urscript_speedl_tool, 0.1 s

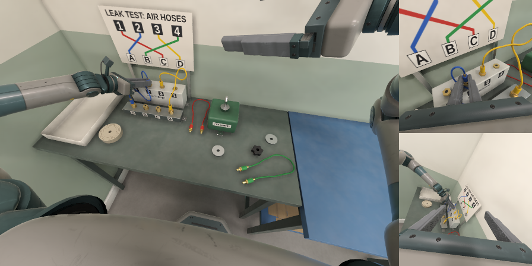R 90 105 336, -69 30 66, 55 -38 74, 120. L -250 453 618, 52 48 71, 81 0 -59, 14. Camera 1397, 0 82 58, 100 0 0

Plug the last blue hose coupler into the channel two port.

speedl(in_tool([-0.082, -0.016, -0.007, 0.13, -0.20, 0.67]), a=5) # right
rq_move(25) # right
speedl(in_tool([0.004, -0.006, -0.009, 0.00, 0.00, 0.00]), a=5) # left
rq_move(196) # left
